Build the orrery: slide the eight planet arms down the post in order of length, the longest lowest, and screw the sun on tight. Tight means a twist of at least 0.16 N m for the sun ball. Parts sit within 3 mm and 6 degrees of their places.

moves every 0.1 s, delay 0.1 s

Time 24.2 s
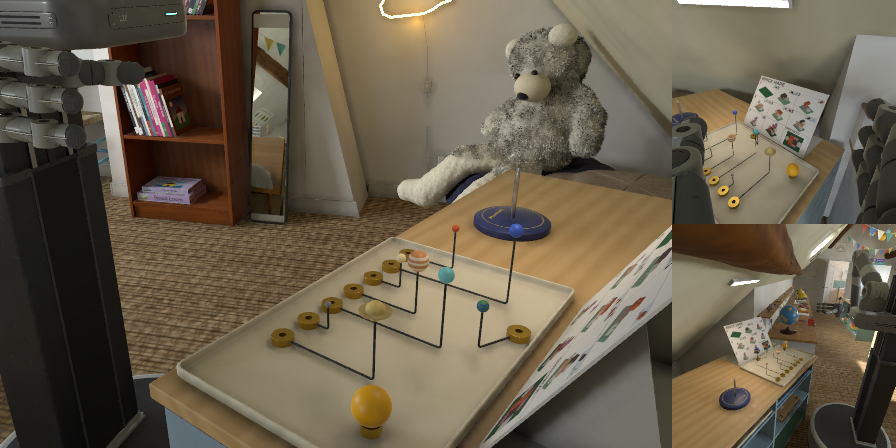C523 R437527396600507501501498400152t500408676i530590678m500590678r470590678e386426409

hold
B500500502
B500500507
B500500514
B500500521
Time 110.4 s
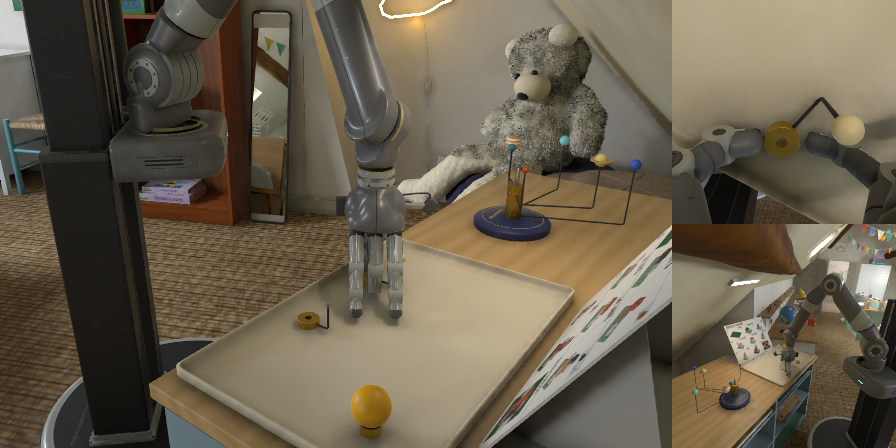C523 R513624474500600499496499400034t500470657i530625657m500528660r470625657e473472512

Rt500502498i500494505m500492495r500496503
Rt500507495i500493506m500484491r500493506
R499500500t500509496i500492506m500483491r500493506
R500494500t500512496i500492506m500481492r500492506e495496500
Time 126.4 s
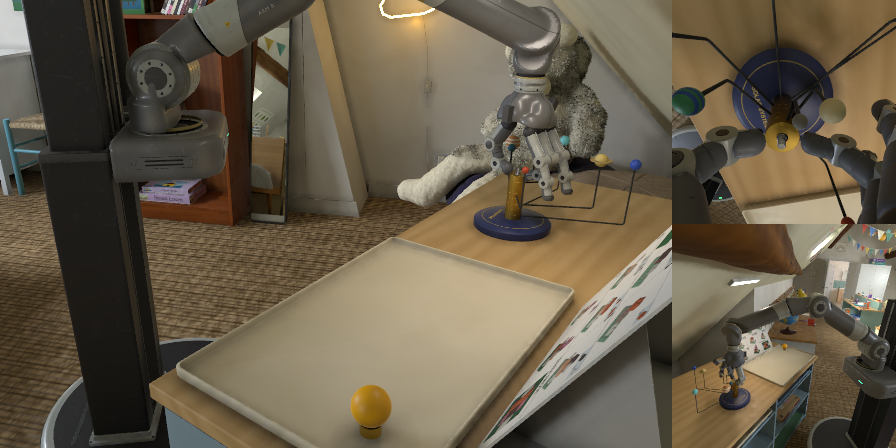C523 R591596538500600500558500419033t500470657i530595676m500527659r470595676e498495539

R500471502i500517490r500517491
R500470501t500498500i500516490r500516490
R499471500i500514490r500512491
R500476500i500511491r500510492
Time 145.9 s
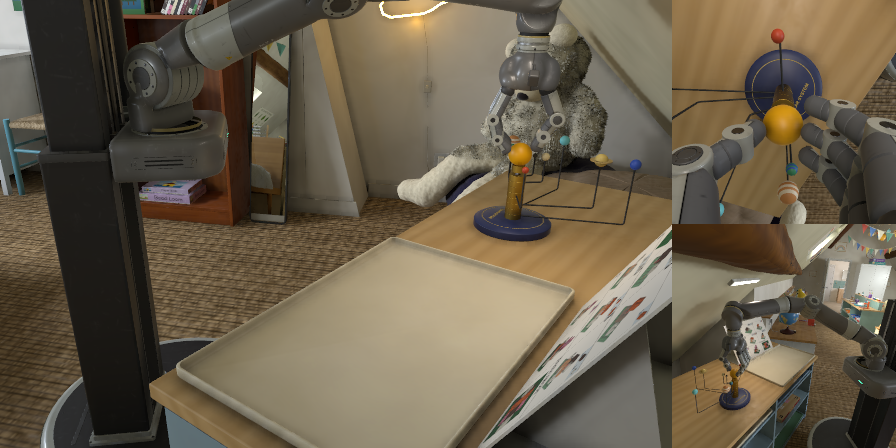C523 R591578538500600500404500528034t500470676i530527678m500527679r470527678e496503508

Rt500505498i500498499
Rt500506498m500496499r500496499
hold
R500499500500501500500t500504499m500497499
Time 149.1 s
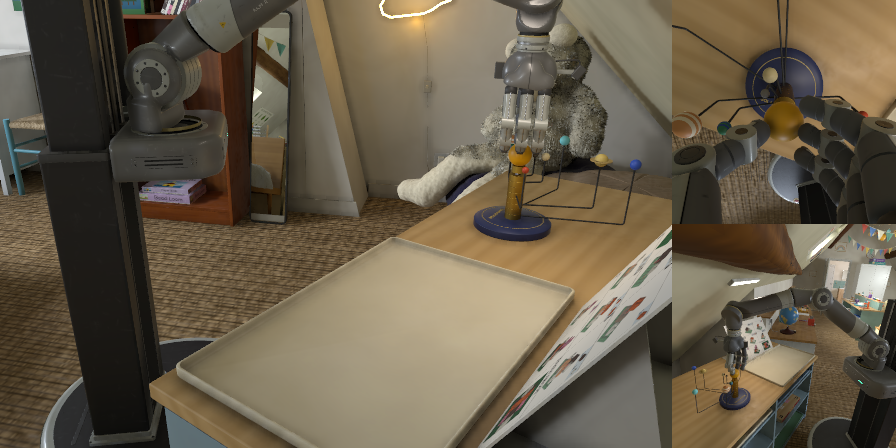C523 R590578538500600501463501407028t500474675i530523677m500525678r470523677e494489532

R500502499499551500500
R500502498500551500500
R500502498500551500500
R500502498500552501500e501501508
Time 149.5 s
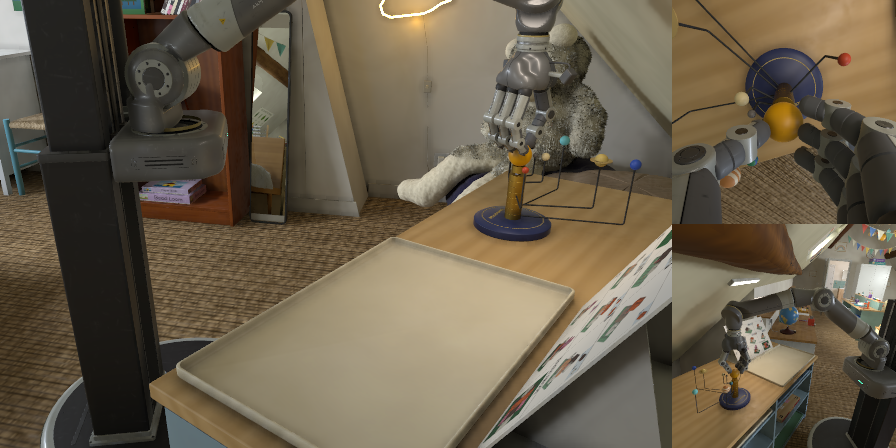C523 R591578538501600500408501461028t500474675i530523677m500525678r470523677e493489536

R500502498500551501500
R500502498500539500500
R499502499499524500500
R499502499500516501500m500497499e501502511
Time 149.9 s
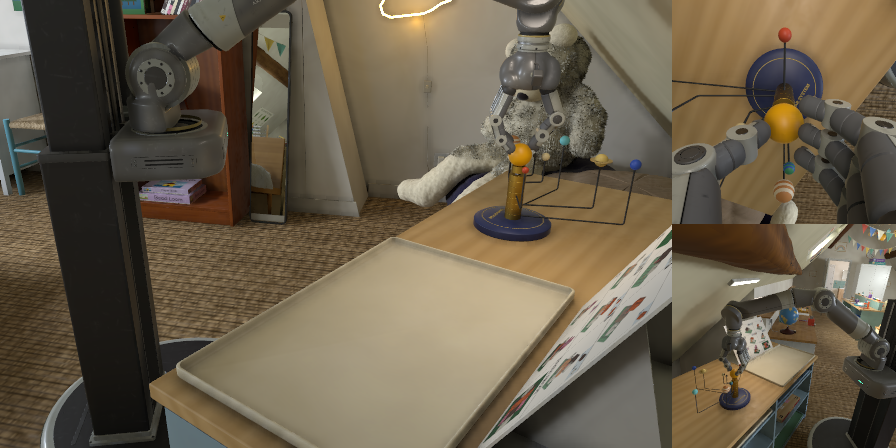C523 R591578538501600500403501526028t500474675i530523677m500525678r470523677e494489539

R499503499500513501500e502505522
R499503500500513501500e502507530
R500502501500510500500e502507526
hold
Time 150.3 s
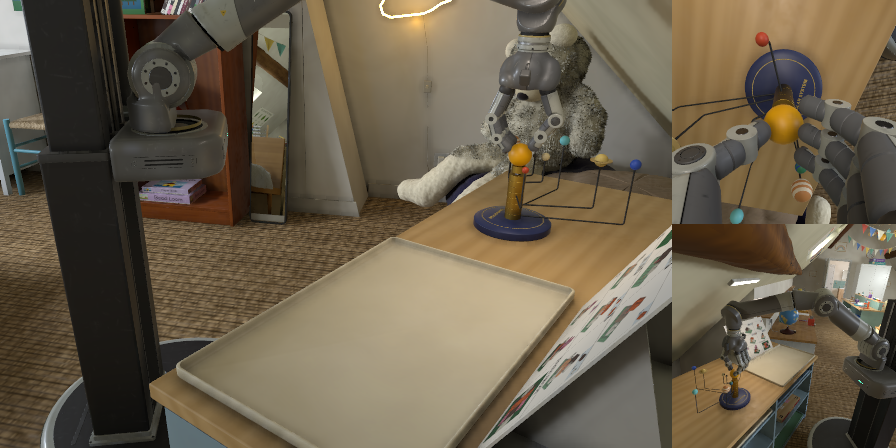C523 R591578538500600500411500546027t500474675i530523677m500525678r470523677e494490548

R499502500500501500500
hold
hold
R500501501t500501500m500498500
R500500501500498501500t500501500m500499500e501504505
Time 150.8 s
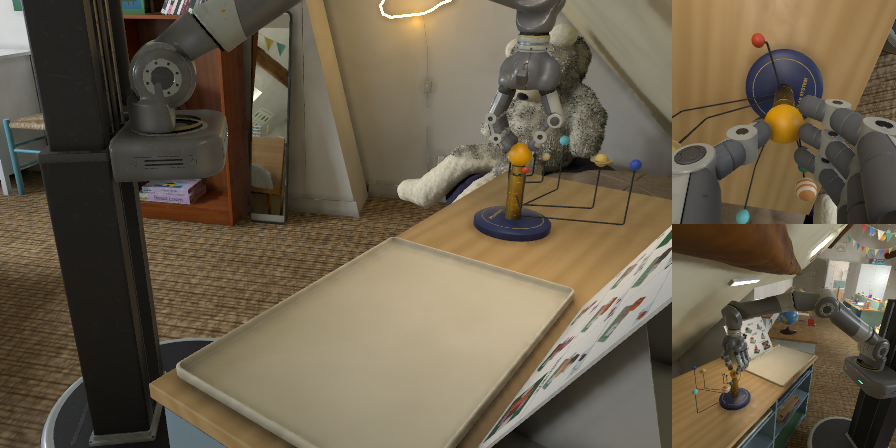C523 R591578538501600500412500548027t500475675i530523677m500525678r470523677e494491551

R499500501500492501500t500499500i500502500m500501500r500502500e501504507
R500501501500484500500t500497500i500503500m500503500r500503500
R500501500500469500500t500496500i500505500m500504500r500505500
R500500500500455500500t500496500m500504500
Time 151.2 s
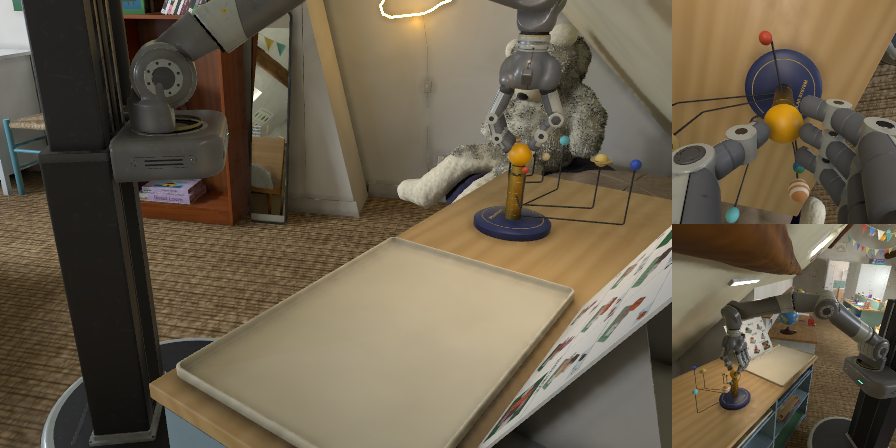C523 R591578538500600500407500537030t500473675i530525677m500526678r470524677e494492553

R500500500500449500500t500497500
R499500500500449500500t500498500i500502500r500502500
R500500499500449500500t500498500r500502500
R500500499500448500500i500502501r500502501
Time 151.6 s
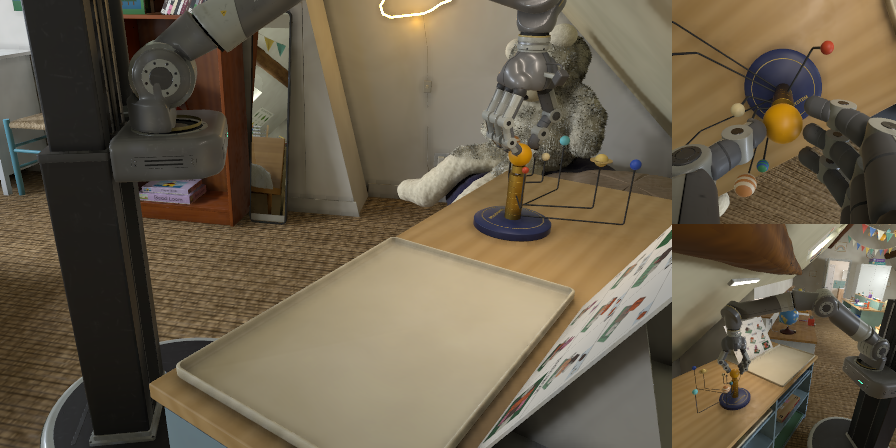C523 R590578538500600500407500464038t500469675i530528677m500530678r470528677e494491548

R500500500500448500500t500498501m500501500
R500500500500449500500
R500500499500449500500i500501500r500501500
R500500499500449500500
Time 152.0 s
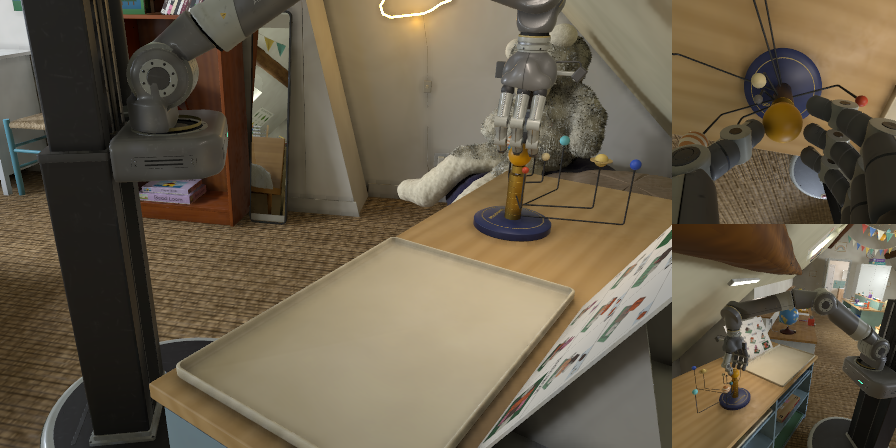C523 R591578538500600500461500408040t500467676i530530678m500531678r470530678e494490543

R500500500501448500500
R500500501501448500500
R500500500500448500500
R499500500500448500500
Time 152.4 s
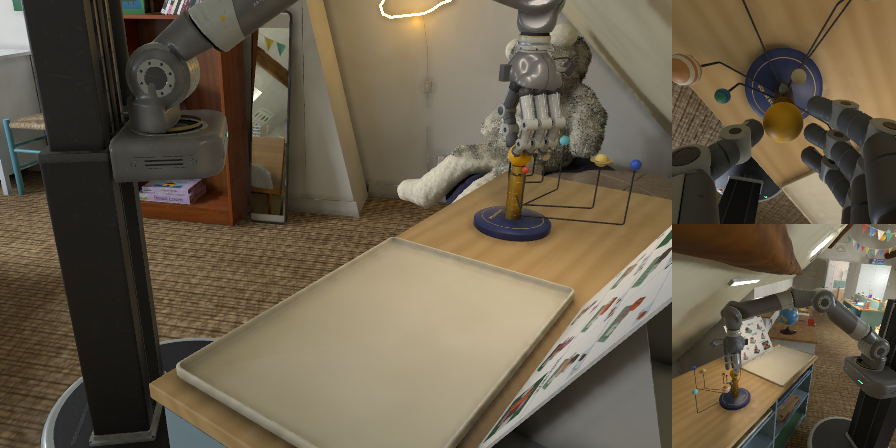C523 R591578538500600500539500408041t500467676i530531678m500531678r470531678e494489539

R499500500500449500500e499500487
R500500500500449500500
R500500500500450500500
R500500501500450500500
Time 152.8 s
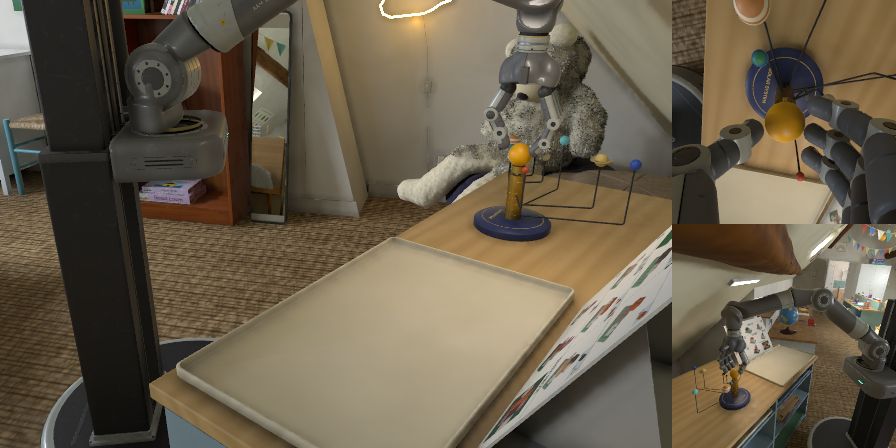C523 R590578538500600500593500464041t500467676i530531678m500531678r470531678e494489534

R500500500500451500500
R500500500500451500500
R500500500500451500500
R500500500500451500500
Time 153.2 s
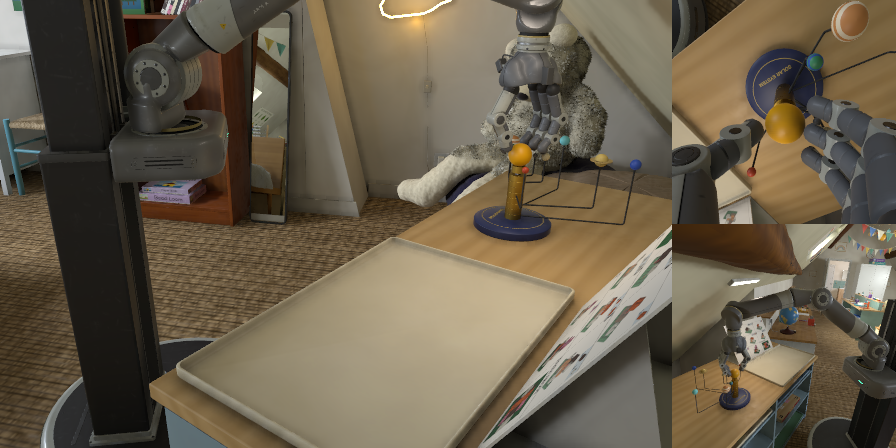C523 R591578538500600500592500539041t500467676i530531678m500531678r470531678e494490530

R500500499500451500500
R500500500500451500500
R500500500500451500500
R500500500500451500500
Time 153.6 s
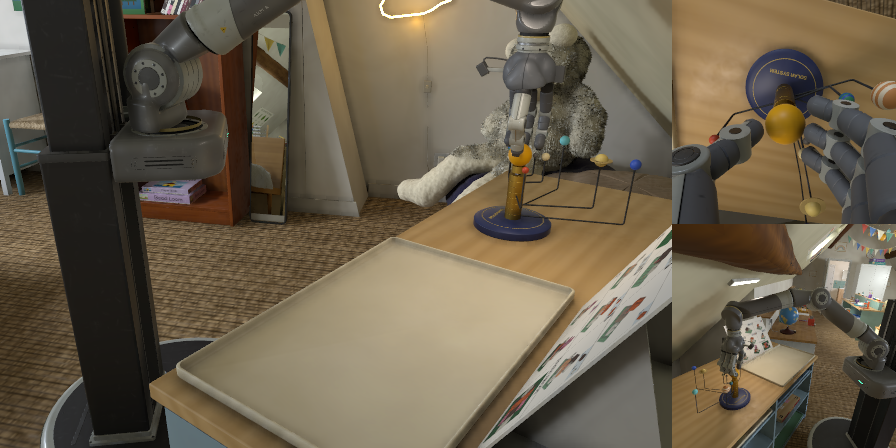C523 R591578538500600500531500595041t500467676i530531678m500531678r470531678e494491526

R500500500500451500500e502504490
R500500500500451500500
R500501500500451500500
R500501500499451500500e502508486
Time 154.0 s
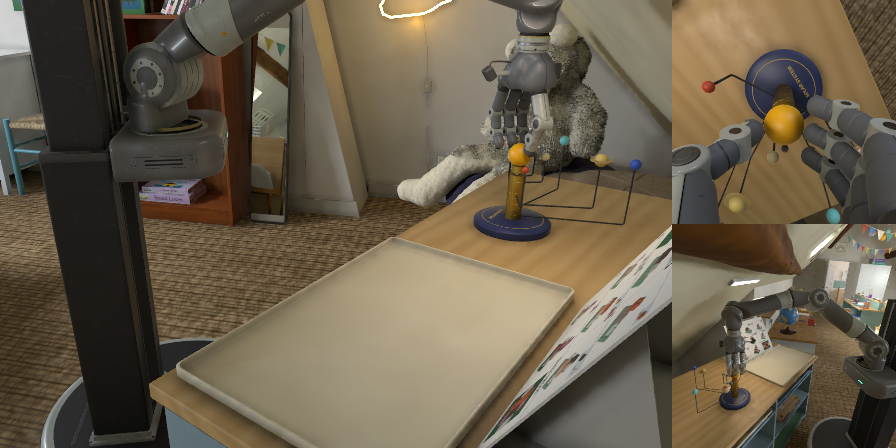C523 R591578538500600500465500594041t500467676i530531678m500531678r470531678e494492523

R500500500500453500500e502511480
R500500499500458500500
R500499500500468500500
R499500501500484500500
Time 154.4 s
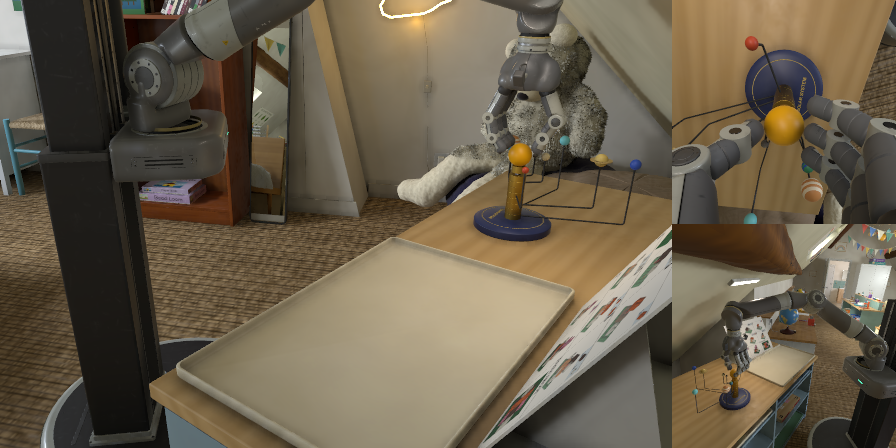C523 R591578538500600500412500548041t500467676i530531678m500531678r470531678e495495517

hold
hold
hold
Rt500506500i500495500m500495500r500495500
